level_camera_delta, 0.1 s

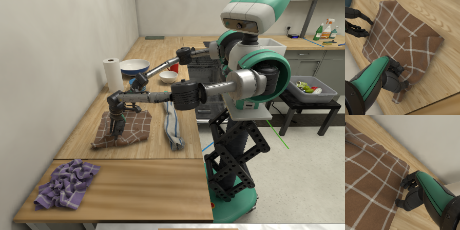R -282 624 961, 1 100 1, -100 1 1, 40, tips 15 20 124, 21 75 125, 4 75 126, -12 75 122, -28 77 109. L -285 614 695, -26 84 -48, -1 -50 -87, 17, tips 15 -29 124, 21 -61 126, 4 -62 126, -12 -64 122, -28 -66 109. Base. Camera 1557, -1 57 82, 100 1 0

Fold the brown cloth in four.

R500500500500500500501t500499500i500499500r500499500l500500500 L500500500500500500491t500496500i500507500m500506500r500505500l500505500 B500500500
